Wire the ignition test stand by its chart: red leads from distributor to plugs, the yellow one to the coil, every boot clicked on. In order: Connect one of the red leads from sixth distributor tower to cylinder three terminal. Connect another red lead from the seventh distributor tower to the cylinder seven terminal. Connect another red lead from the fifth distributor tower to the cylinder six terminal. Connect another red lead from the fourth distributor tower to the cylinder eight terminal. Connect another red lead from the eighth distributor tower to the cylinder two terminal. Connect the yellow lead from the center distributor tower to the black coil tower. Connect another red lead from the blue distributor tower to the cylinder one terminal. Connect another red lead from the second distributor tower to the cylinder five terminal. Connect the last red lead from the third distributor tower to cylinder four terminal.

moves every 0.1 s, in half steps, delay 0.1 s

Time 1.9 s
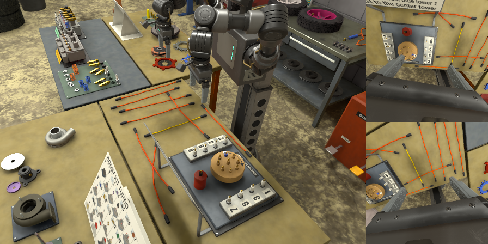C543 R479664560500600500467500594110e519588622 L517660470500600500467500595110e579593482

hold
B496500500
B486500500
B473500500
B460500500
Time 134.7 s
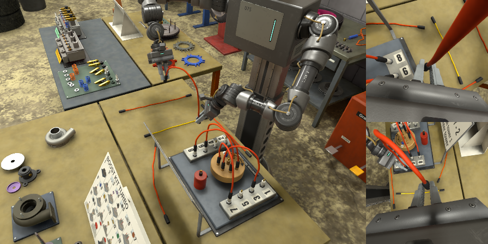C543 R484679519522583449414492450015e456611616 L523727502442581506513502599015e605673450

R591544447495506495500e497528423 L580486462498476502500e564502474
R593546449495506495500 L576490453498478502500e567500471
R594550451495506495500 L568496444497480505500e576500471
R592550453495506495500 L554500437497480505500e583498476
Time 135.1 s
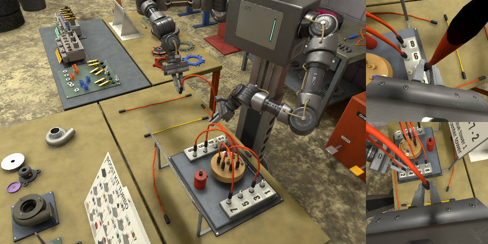C543 R505690507522581445411493454015e456620596 L540724492440580495496503600015e622674443

R589550458495506495500 L542504438499480504500e582496482
R586552465494506493500 L531504436499480504500e577496485
R585554467492508493500 L521504436499480506500e572496490
R585560469492508493500 L514504433499478506500e564498494
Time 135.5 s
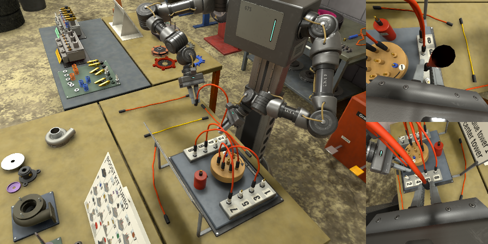C543 R520699500523578442409495458015e459629584 L546725481439578487484503599015e634673440

R590566470493508495500 L509502430498478509500e556496496
R592572474494508493500 L505500431498478509500
R593574476494510493500 L502498434498478509500
R586572479494510493500 L495496440500480508500
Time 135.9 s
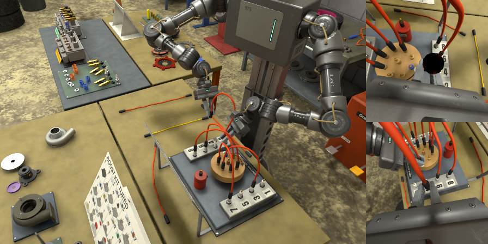C543 R539713494523575437407498463015e467647573 L548726467438575477468503595015e646672439

R577570485495508495500e561594487 L489494449499482506500
R565562488495506495500e556580496 L482494457499486504500
R555554488495506495500e549566499 L480494465499488504500
R539538491495504497500 L484498473
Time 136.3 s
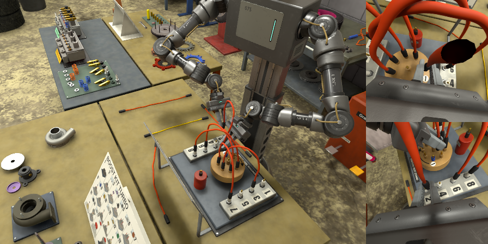C543 R554726491522572434405500469015e479666570 L546725457438572470458502591015e648672439

R525524494 L490498484498496502500
R512510499498502500500 L494500493
R504504501 L498500498
R500500500500500500500
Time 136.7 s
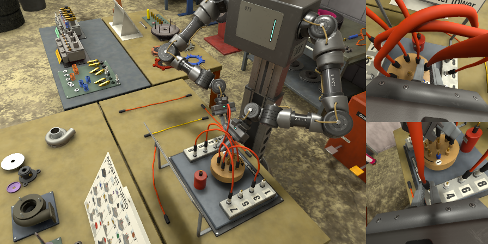C543 R558731490521570432404500471015e485673570 L544725454438571467455502589015e647672438

hold
hold
hold
hold
hold
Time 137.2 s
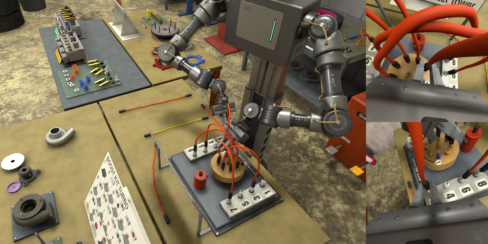C543 R558731490521570432404501471015e485673570 L544724454437571467455502589015e647672439

L500500502
R498508500 L500508502502500500500
R498518502502500500500 L500516502
R498526502 L502522500
R498526502 L502522500502500498500
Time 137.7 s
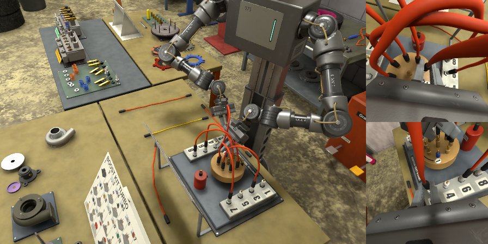C543 R558733490521571433404501471015e485674571 L544727454438571468455501589015e647672439

R500524500500500502500 L500522500
R500522500 L498520500
R500520500 L500522502
R498520500 L500520502
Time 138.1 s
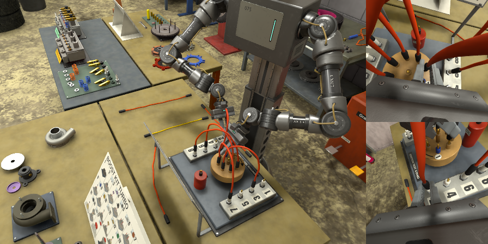C543 R558738490521571433404500471015e487677572 L544732454438572469455501589015e647674440

R500522502e506504499 L500522502e497504503
R500522502 L502526502e497504503
R500528502 L502530502e497506505
R498532502 L505532503
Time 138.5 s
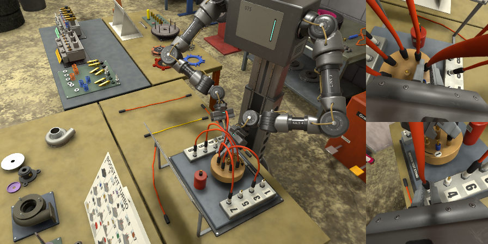C543 R558741490521570432404500471015e488677572 L544734454438571468455501589015e646674441

R498532500 L503530503502500498500
hold
hold
hold
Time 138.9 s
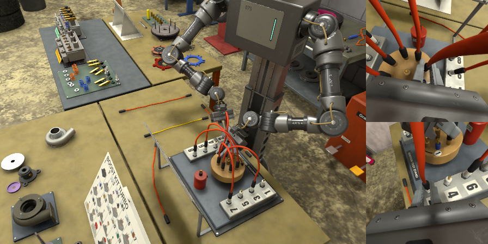C543 R558742490521569431404500471015e489678573 L544735454437570467454501589015e646675441

R500510502 L503510503
R500498502 L503498503
R500496502 L503496503
hold
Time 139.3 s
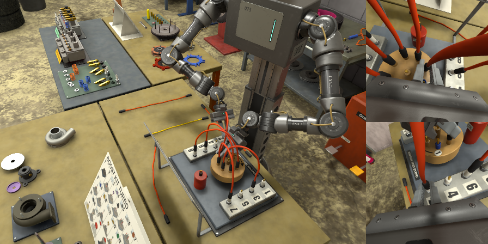C543 R558742490521571432404501471015e488678573 L543735454438572468455501589015e646675441

hold
hold
hold
R500496502500500500513 L505496503500500500510
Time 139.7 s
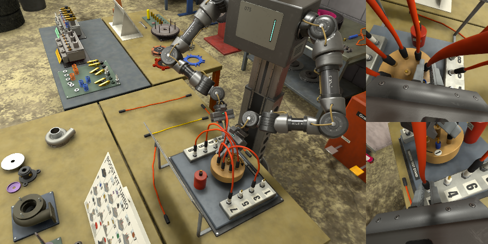C543 R558742490521571433404500471015e488678572 L543735454438572468455501589015e646675441

L505496503500500500509
hold
hold
hold
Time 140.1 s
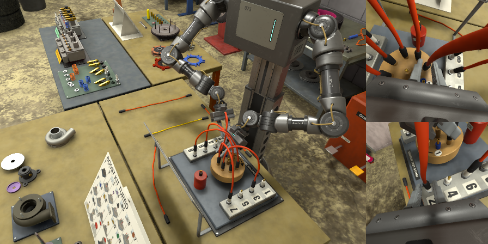C543 R558741490521571433404500471028e488677572 L544734454438572468455501589024e647675441

L498500498
hold
hold
hold
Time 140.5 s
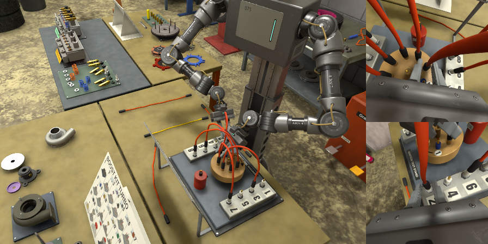C543 R558741490521571433404500471028e488677572 L544734454438572468455501589024e647675441

hold
hold
hold
R495492507 L507496503
R494482518 L514492507
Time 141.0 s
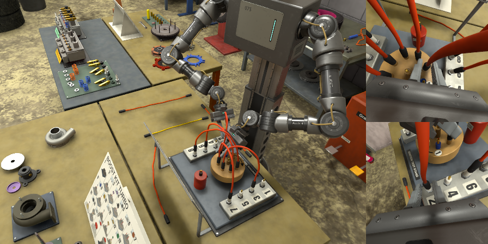C543 R558741490521571433404500471028e488677572 L544734454438572468455501589024e646675441

R488470529 L528484514
R481464537499498504500 L539478520
R459470538500492518500e461466519 L549478520
R439486532501484533500e459458511 L555488517
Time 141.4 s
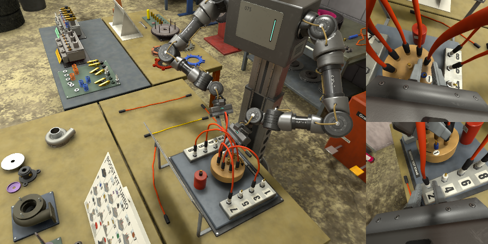C543 R555736495520571433404499470028e484675576 L549732456438572468455501589024e651674441

R421502521500478545500e462456504 L558500512
R410514518501476551500e466458503 L557506508
R403518515504472556500 L542506505
R397520514507470560500 L527504502
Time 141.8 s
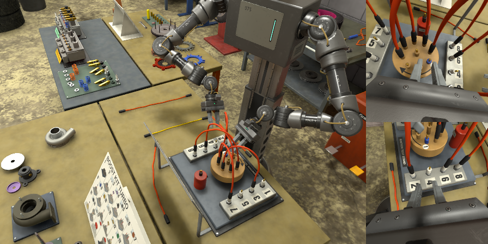C543 R541735500509575435413474458028e476667578 L560731459438572468455501589024e660673441

R395520515511470559500
R395520515513470559528e477454489
R399518516514470554500e482454483 L500500500
R403518515517470551500
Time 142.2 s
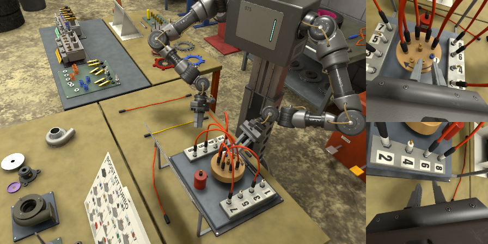C543 R520739503490579440441446439028e471658577 L564731459438572468455501589024e664673442

R401518516520470553500
R399518516522470555500e492476492
R397518516526470552500e493484497
R395518517530470551500e495492503
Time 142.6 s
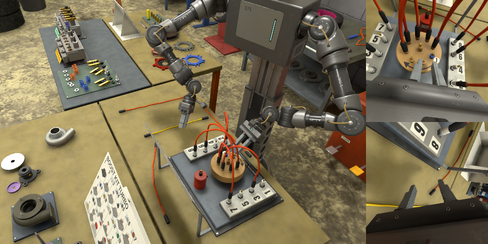C543 R497743507470579447483441421056e468650574 L564731459438572468455501589024e664673442

R400518518531470548500e498494500
R403516517531472547500e500498500
R403516517532472544500e502502500
R401516517536472543500e502508502
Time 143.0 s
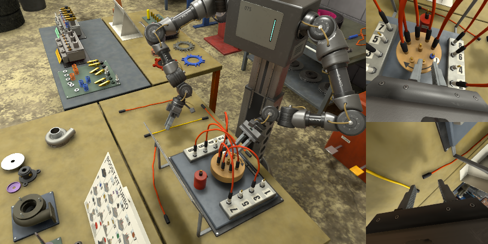C543 R479746510456578455515457411056e468649574 L564731459438572468455501589024e664672442

R403516517538474541500e504502491
R413514515535476537500e507504486
R433510511529482529500e507508492
R455508508521488520500e505508497
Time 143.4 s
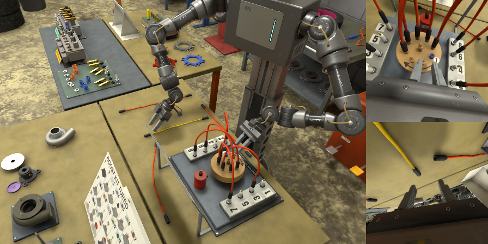C543 R460750513442573464540488409056e468649573 L564731459438572468455501589024e664672442

R477504505
R493500504503498503500 L500500502
hold
hold
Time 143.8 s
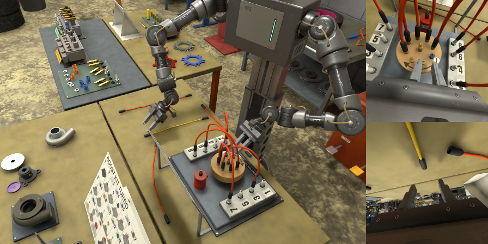C543 R454751514437571468546500411056e469650573 L564731459438572468455501589024e664672442

hold
R502514500500500500476e505514503
R502530500e510528506
R502546500500498500500e517536502
R502550498e520540500
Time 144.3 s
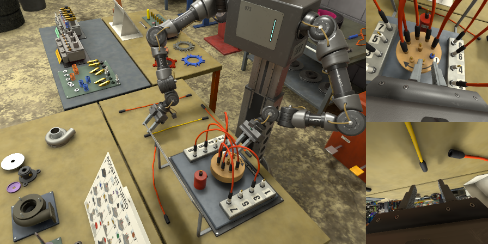C543 R454754514437571468546500411049e470653573 L564731460438572468455501589024e664673442

R502548500e521540502
R502540502e519534502
R502530500
R500524500
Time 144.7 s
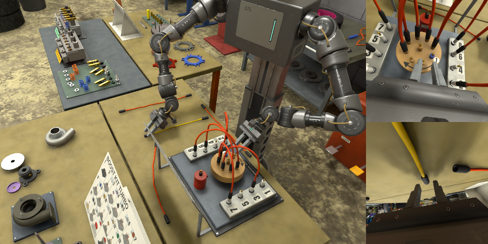C543 R454763514437571467546500411032e474660573 L564731459438572468455501589024e664673442

hold
R500504500
hold
R500502500500500500469
hold
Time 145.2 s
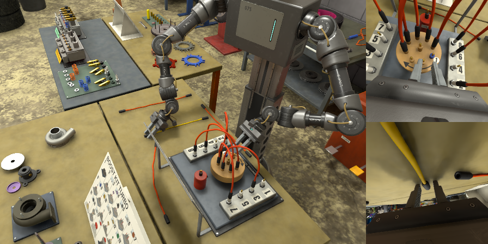C543 R454766514437571467546500411032e476662573 L564731460438572468455501589024e664673442

hold
hold
hold
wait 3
R498496500 L506500517500510498500
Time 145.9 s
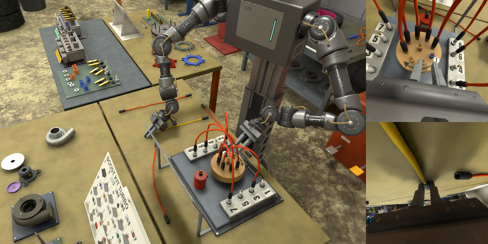C543 R454766514437570467546500411015e476663573 L564731460438572468455501589024e664673442

R500490500499500496500 L514500538501520496500e506484489
R500480500496502493500 L526498564502534491500
R502472502494506489500 L531496583502544491500
R503460503492508483500 L534494599502548491500
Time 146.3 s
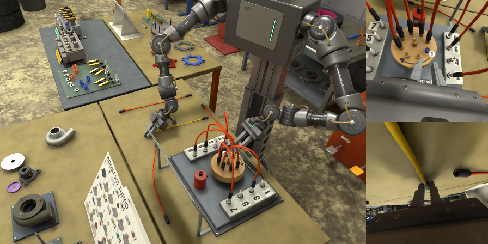C543 R454764514439572467546498411015e474661574 L567731466437574477467502594024e665670441

R505452505491512475500 L529492604502546491500
R505440503487514468500 L517488605501540494500
R507432503486518462500 L504486603501532496500
R509424502484522456500 L489482599501526496500e441524503
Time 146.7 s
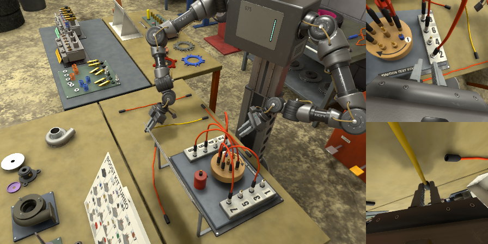C543 R455755515448578466538485409015e468654582 L572730486437578497497502600024e665669440

R511418502485526450500e468446550 L475476590502524498500e410512491
R511414504486528446500e471442545 L453464576502520500500e356482468
R511412504488530443500 L441456560504516499500e300436456
R511412506491532441500 L433448541502512498500e252382454
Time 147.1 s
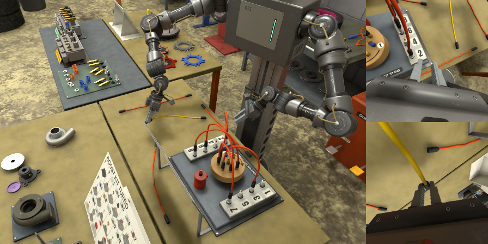C543 R458738515469588464514466407015e461644593 L568725505438578508514501599024e648672439

R511412506495534440500 L433448523500506498540e241340479
R512414508499532441500 L430454507500502498540e273326509
R514414507502532442500 L424460500499500496540e324350528
R515414505503530446500 L422480490501502496540e413410521
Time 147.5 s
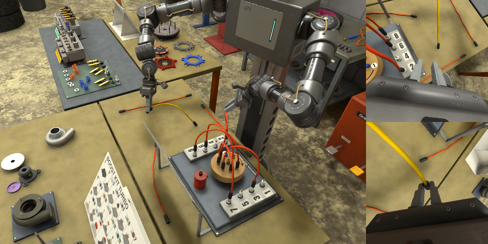C543 R460721516498593463478463410015e458634600 L554714511439578512520500598029e602646434

R515416505505528450500 L422502478502504498540e485472499
R515426503507524456500 L437526463502510500540e537514482
R512436499508520461500 L453538453502514502536e556528475
R508450500508516470500 L472538455502514502500
